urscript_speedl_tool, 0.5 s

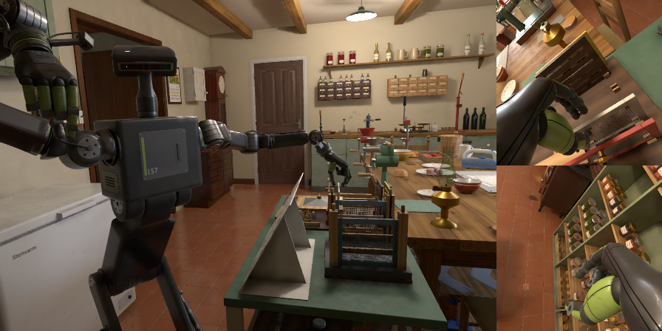R -311 26 565, 0 100 0, 72 0 -69, 22, tips 15 21 124, 15 72 125, 6 43 74, -10 40 66, -21 39 60. L 378 338 1414, -4 100 1, -97 -4 24, 22, tips 15 -28 124, 24 -66 126, 7 -65 125, -10 -40 66, -21 -39 59. Base. Camera 514, -1 17 99, 100 4 0

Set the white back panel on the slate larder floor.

speedl(in_tool([0.000, 0.000, 0.000, 0.00, 0.00, 0.00]), a=5) # right
rq_move(198) # right
set_thumb([0.000, 0.000, 0.000]) # right
set_index([0.000, 0.000, 0.000]) # right
set_middle([0.000, 0.000, 0.000]) # right
set_ring([0.000, 0.000, 0.000]) # right
set_little([0.000, 0.000, 0.000]) # right
speedl(in_tool([-0.001, -0.001, 0.035, 0.00, 0.00, 0.02]), a=5) # left
rq_move(196) # left
set_thumb([0.000, 0.000, 0.000]) # left
set_index([0.000, 0.000, 0.000]) # left
set_middle([0.000, 0.000, 0.000]) # left
set_ring([0.000, 0.000, 0.000]) # left
set_little([0.000, 0.000, 0.000]) # left
set_base([0.000, 0.000, 0.000])
